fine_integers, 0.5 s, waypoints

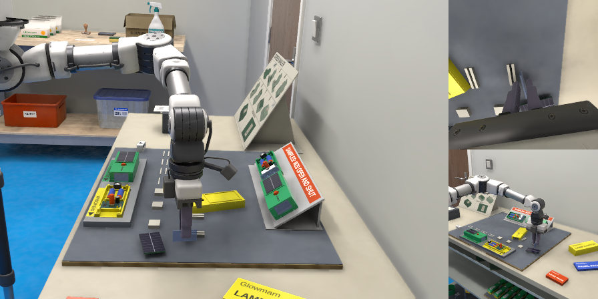R 685 -296 859, 0 0 -100, 14 -99 0, 13. Base. Camera 695 -1172 1346, 6 94 -33, 100 -5 5
68544,-29579,85918,31310,2241,75,1349,0,0,0

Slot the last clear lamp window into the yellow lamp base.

68546,-29620,85931,31386,2254,43,49,-14,53,0
